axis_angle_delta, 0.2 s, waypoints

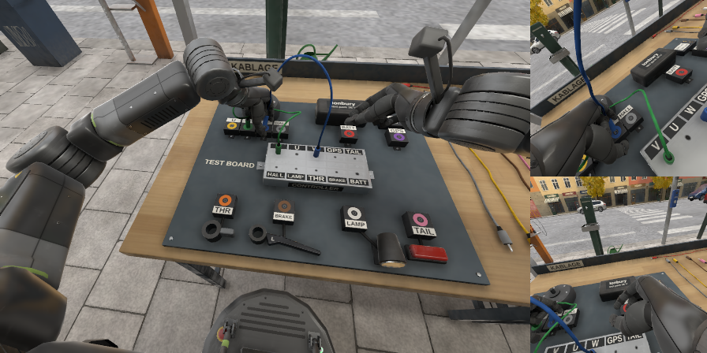R 520 -125 130, 28 61 -74, 91 -42 0, 2, tips 15 34 125, 16 59 125, 6 43 75, -10 40 67, -21 39 60. L 554 66 52, -7 -20 -98, -97 25 2, 23, tips 15 -29 124, 11 -93 125, 6 -41 72, -10 -40 66, -21 -39 60. Base. Camera 150 10 417, 56 9 -82, 12 -99 -2

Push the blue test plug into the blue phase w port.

right position: 0.0 0.0 0.0; gripper: 0.2; thumb: 0.0 0.0 -0.1; index: 0.0 0.0 0.0; middle: 0.0 0.0 0.0; ring: 0.0 -0.1 -0.1; little: 0.0 0.0 0.0
left position: -0.1 -0.1 -0.1; rotation: -0.98 0.15 -0.09 0.1; gripper: 1.0; thumb: 0.0 0.0 0.0; index: 0.4 3.0 -0.1; middle: 0.0 -0.1 0.2; ring: 0.1 0.0 0.0; little: 0.0 0.0 0.0
base: 0.0 0.0 0.0
